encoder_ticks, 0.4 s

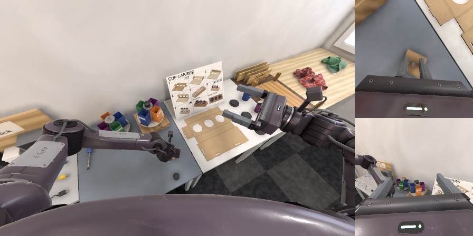R joints -18 31 40 140 -65 20 -124, 402 -177 495, 55 83 -7, 83 -55 4, 110. L joints 59 24 -110 92 -34 -47 -54, 426 25 43, 40 -10 -91, -25 -97 0, 25. Torso joints 870. Base. Camera 128 -3 791, 58 0 -81, -1 -100 0
1843,2400,2503,3640,1304,2272,639,110,2718,2320,795,3096,1657,1519,1434,25,870,0,0,2048

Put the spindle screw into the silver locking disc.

1843,2400,2503,3639,1304,2272,639,110,2718,2319,794,3094,1658,1520,1433,0,870,0,0,2048
